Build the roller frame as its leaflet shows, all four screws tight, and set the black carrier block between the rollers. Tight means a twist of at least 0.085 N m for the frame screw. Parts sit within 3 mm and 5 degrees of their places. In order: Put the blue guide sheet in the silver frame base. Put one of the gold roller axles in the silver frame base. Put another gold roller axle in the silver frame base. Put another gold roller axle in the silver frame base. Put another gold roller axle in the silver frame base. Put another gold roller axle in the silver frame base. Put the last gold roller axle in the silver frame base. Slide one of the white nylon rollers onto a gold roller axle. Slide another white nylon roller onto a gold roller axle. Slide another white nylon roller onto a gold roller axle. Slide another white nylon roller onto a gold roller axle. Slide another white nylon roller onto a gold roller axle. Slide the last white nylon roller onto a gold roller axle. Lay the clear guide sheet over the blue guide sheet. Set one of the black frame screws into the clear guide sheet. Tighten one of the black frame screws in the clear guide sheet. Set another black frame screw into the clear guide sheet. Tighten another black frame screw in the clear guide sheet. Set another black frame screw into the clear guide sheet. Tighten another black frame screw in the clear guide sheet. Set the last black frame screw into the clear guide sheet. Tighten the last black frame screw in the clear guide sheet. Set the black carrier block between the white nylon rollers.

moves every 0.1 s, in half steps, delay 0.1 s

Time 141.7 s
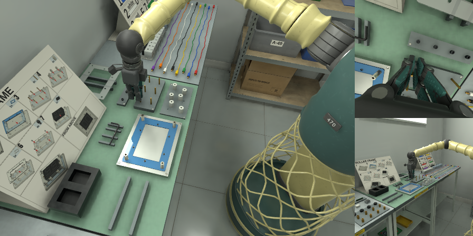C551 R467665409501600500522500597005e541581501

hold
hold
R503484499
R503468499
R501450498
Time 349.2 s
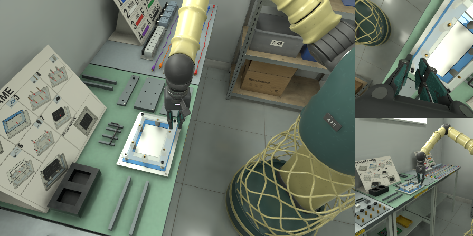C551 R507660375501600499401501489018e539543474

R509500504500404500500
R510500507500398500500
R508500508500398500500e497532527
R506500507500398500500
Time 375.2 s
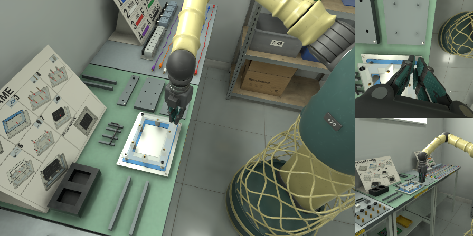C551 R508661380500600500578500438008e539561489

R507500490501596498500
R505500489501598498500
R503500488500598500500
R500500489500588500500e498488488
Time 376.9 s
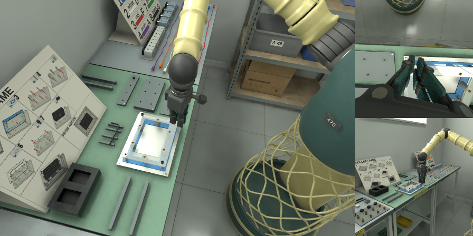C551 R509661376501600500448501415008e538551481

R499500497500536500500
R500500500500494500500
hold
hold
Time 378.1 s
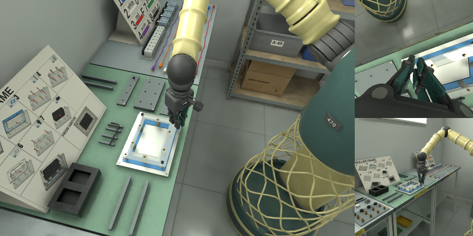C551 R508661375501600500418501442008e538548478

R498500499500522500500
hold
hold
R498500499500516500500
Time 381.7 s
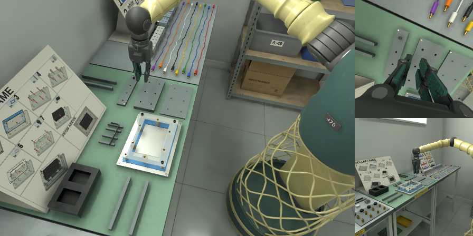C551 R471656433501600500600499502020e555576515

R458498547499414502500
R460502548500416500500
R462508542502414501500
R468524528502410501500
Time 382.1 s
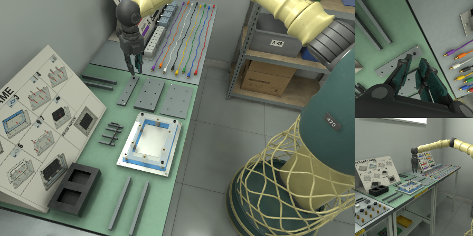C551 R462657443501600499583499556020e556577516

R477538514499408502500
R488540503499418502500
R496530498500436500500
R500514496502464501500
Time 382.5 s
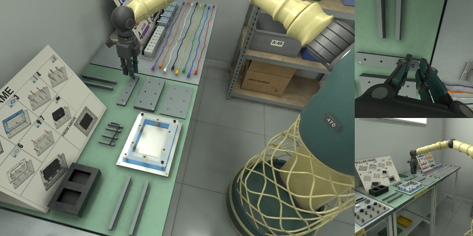C551 R458665446502600500528500596020e553580514

R502502496501488503500
hold
hold
R501508498
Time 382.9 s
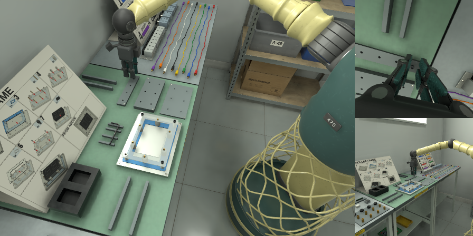C551 R458666446501600500522500597020e553580514

R501518498
R503520499
R503516499
hold
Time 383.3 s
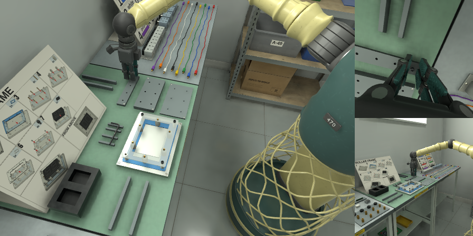C551 R458670445501600500523500597021e552581514

R500500500
R500498500498500499479
hold
hold
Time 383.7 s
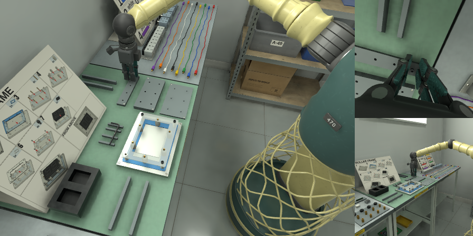C551 R458670446501600499523501597020e552582514

hold
hold
hold
hold
hold
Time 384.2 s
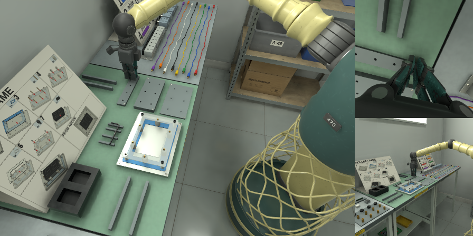C551 R458670446501600499523501597008e552582514

hold
hold
R502498496
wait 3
R501484498
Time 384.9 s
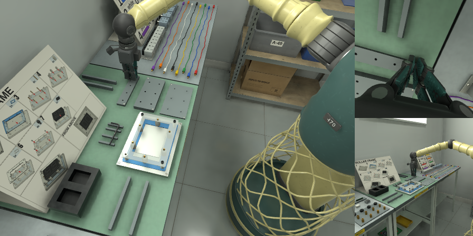C551 R458670445501600499523500597008e552582514

R500466500
R503444499
R502430494e506488502
R504438467503494499500e492484488
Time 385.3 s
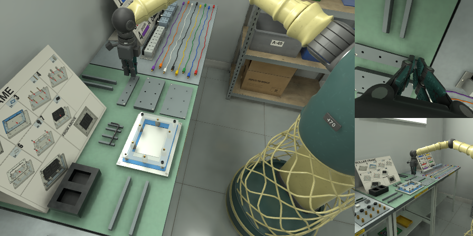C551 R458663445501600499523501597008e554580514

R504458436503486499500
R503478412500480500500
R506492400500478500500
R508498397500478500500
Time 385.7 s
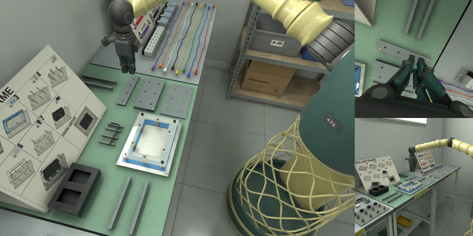C551 R459653430501600500511500599008e547574506

R507500398500478500500
R507500398498478499500
R507500398497478501500
R505498398499476502500
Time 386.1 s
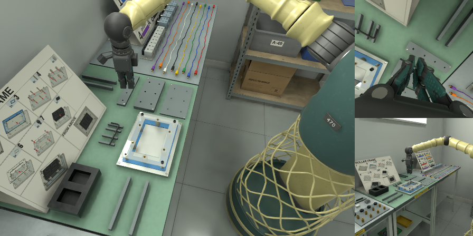C551 R460653411502600500497500600008e540571496

R507498398500478500500
R508500397498478499500
R505498398497478501500
R504498399499478502500
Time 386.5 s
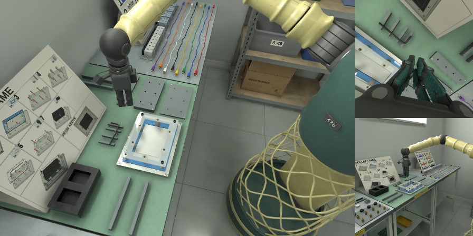C551 R461654388502600500479500598008e531567481

R507500398500476500500
R508498397498476499500
R507498398497478501500
R506500400499478502500
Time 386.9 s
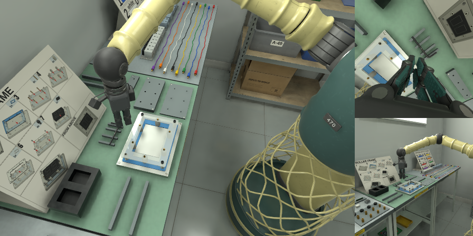C551 R463653362502600500460501592008e523566459

R506500405500478500500
R506504420500482500500
R504508441499488502500
R502516470497494501500
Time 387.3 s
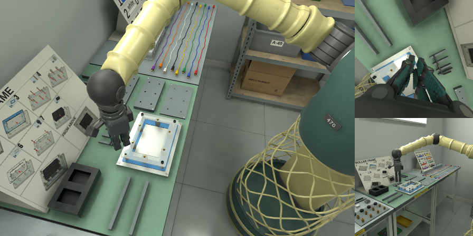C551 R464654343501600501447500585008e518567444

R500520489
R501514498
hold
hold
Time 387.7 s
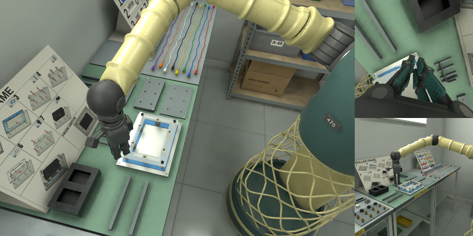C551 R464657341501600499445501584008e518568444

hold
hold
hold
R500500500
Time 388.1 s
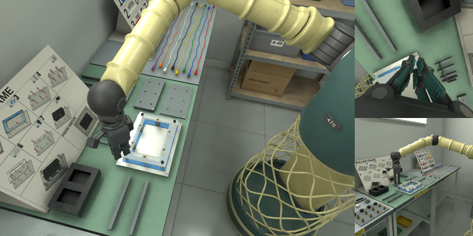C551 R464657340501600499445501584008e518568444

hold
R500500500
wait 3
R503502499
R504506500
R504510500502498501500
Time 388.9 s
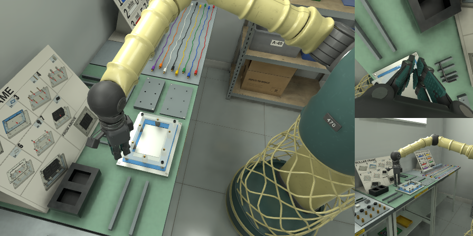C551 R464658341501600499445501584008e518569444

R502510501
R500510500500500500500
R500510500
hold
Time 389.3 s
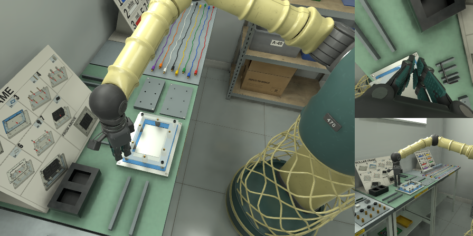C551 R464660341501600500445501583008e517570443

hold
hold
R499500502500526500500
R498500506500556500500
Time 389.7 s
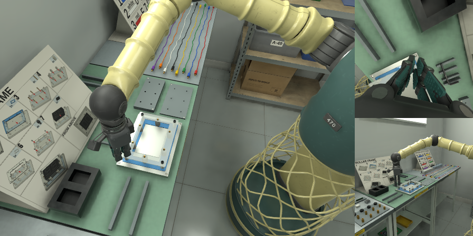C551 R464661341501600500452501588008e518569443

R499500508502578501500
R500500509502594501500
R502500510502602501500
R502500510501602498500
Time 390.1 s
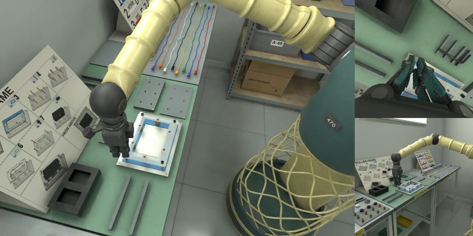C551 R464661343500600500519500598008e519565443

R505500509501600498500
R508500508503602499500
R508500506503602499500
R511500505502602501500
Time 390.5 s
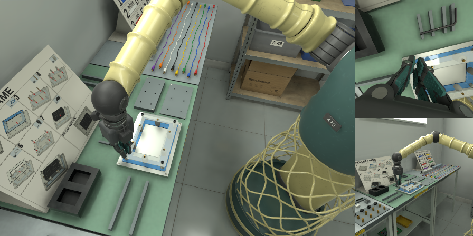C551 R465661345501600500583499556008e520560442

R512500503502600501500
R513500501501600498500e511464481
R512500498501602498500
R512500497503602499500
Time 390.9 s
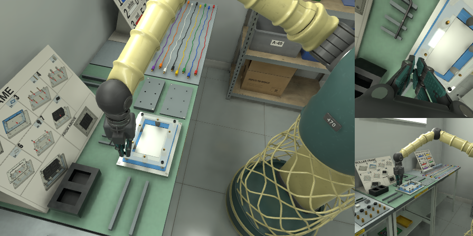C551 R467661345501600499598499482008e523552439

R511500496503602499500
R509500493501604498500
R508502492500606500500e515460461
R507502490502606501500e518458453
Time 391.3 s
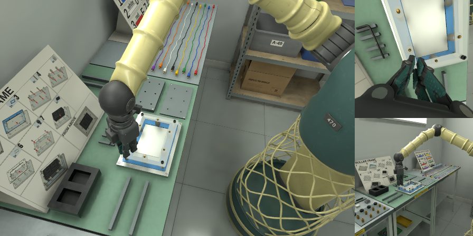C551 R469661344501600499555499417008e526544432

R505502489503606499500e519462452
R502502490501608498500e519464447
R500502489503610499500
R498502490503610499500
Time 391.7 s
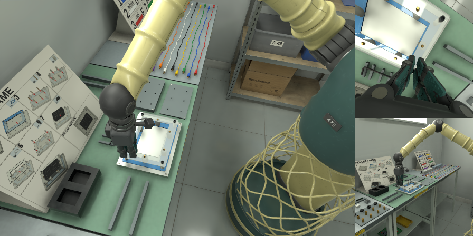C551 R469661341501600500475500403008e530536421

R498502490502612501500
R494502493502614501500e526468431
R493502495503612499500e527472427
R493502497503598499500e515486454
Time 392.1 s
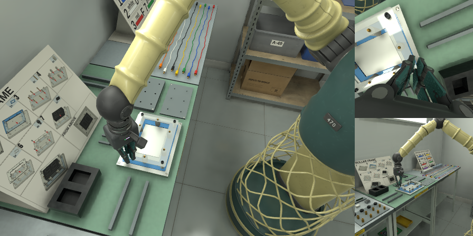C551 R468660340501600499410501456008e536529407

R496502500504576502500e498504495
R497502501502548501500e491510511
R499502502501520498500
hold
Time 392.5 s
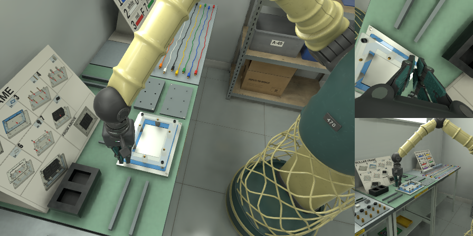C551 R466660339501600500400501494008e535530406

hold
R500500500500500500500
hold
hold
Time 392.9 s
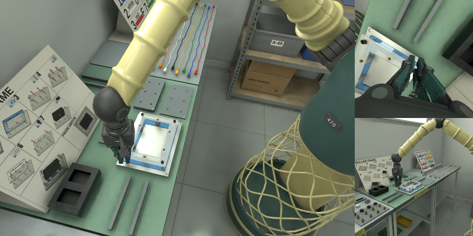C551 R466660339501600500400501495008e535530406

hold
R500500500500500500514
R500500500500500500510
hold
hold
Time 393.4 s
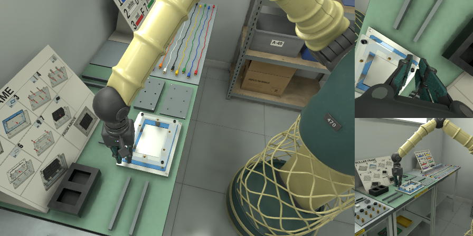C551 R466660339501600500400501495018e535530406

R500498500500496500500
R504498500500474500500e485516535
R508498501500448500500
R507500505497422501500
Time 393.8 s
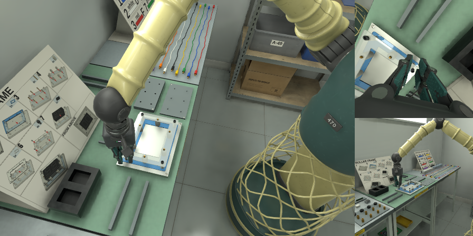C551 R467660339501600500402501481018e533531410

R509500504498400499500
R511500505500390500500
R508500508499388502500
R505500509498390499500
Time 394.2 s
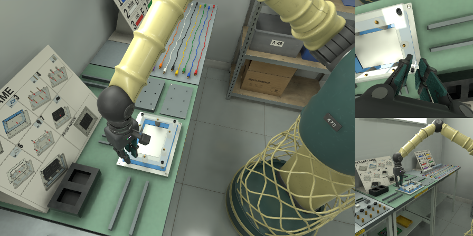C551 R469661341500600500452500412018e528540425

R504498511498392499500
R502500512498394499500
R498500510500394500500
R496502509500394500500
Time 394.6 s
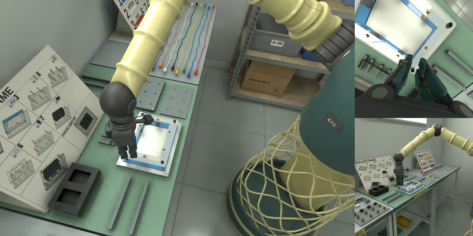C551 R469660343501600500532500405018e524548435

R495500507498396499500
R495500507498398499500
R493500506500400500500e491528520
R491502505500398500500e491528516
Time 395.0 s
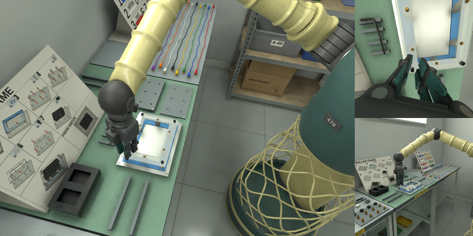C551 R468661345501600500590499456018e522556442

R489500500498398499500e492530514
R490500498498398499500
R490498498499398502500
R493500497499398502500
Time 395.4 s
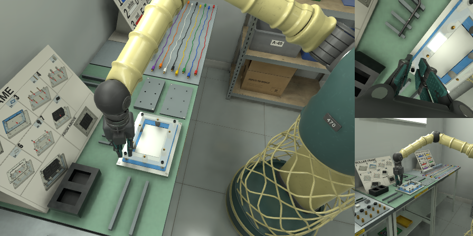C551 R465661345501600500594499533018e520563445

R492500492500398500500
R492500492500398500500
R495500491500398500500
R497500492500398500500
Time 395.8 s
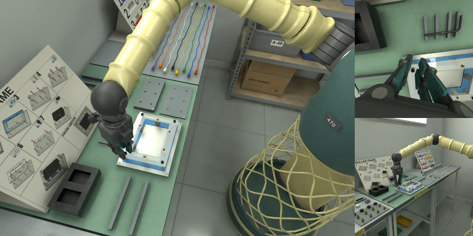C551 R464661344501600500552500585018e519567445

R498500488500398500500
R500500489500398500500
R502500490498404499500
R501498492498422499500
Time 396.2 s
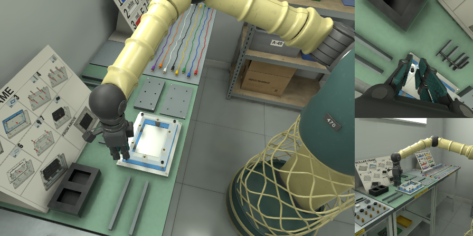C551 R464661341501600500468501595018e517573445

R502500494500444500482
R502500494499472502500
hold
R500500500500500500500
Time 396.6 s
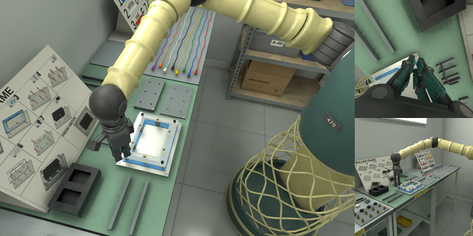C551 R464661341501600500445501583008e517574445

R499500502500510500500
R498500504500534500500
R499500506502560501500
R499500508502584501500
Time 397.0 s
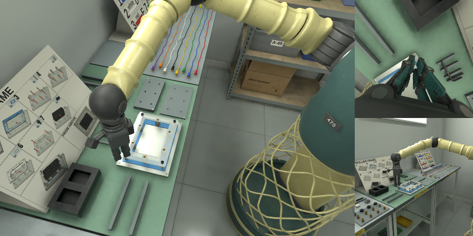C551 R464661341501600500468501595008e517573445

R500500509501598498500
R502500510501602498500
R505500509502600501500
R507500509502602501500
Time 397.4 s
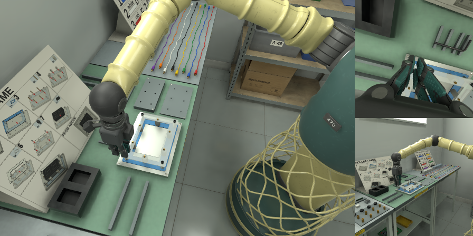C551 R464661344501600499543500591008e518569446

R508500508503602499500
R508500506501602498500
R510500502500602500500
R511500500500602500500
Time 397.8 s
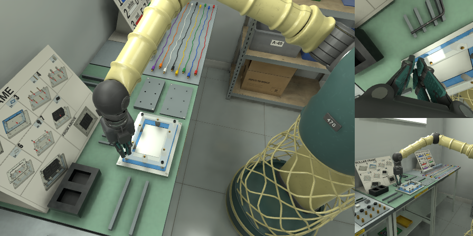C551 R465661345501600500594500534008e520563445

R512500498501602498500
R510500498503602499500e509464480
R511500496503602499500e510462476
R509500493500602500500
